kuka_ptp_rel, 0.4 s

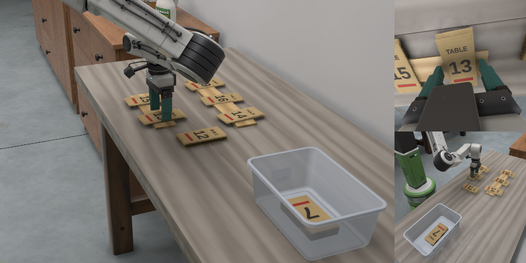R joints 42 64 -125 134 47 -86 98, 616 143 829, 0 0 -100, 5 -100 0, 76. Torso joints 485. Base. Camera 113 -1283 1498, 36 82 -44, 92 -40 0

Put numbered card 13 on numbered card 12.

PTP_REL {A1 -0.02, A2 -0.19, A3 -0.44, A4 -0.58, A5 -0.33, A6 0.46, A7 -0.50}
GRIP(73.4)
